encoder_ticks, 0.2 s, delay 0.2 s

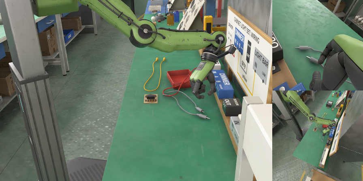R joints 34 29 47 -112 162, 424 -503 40, 5 -25 -97, -100 0 -5, 10, tips 18 29 106, 17 65 108, 6 43 74, -10 40 66. Torso joints 792. Base. Camera -285 -1252 553, 44 80 -42, 86 -50 -6
2431,2379,2579,770,3889,10,18,29,106,17,65,108,6,43,74,-10,40,66,792,0,0,2048

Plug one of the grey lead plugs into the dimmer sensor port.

2565,2374,2290,773,3955,10,17,29,106,17,66,108,6,43,74,-10,40,65,792,0,0,2048
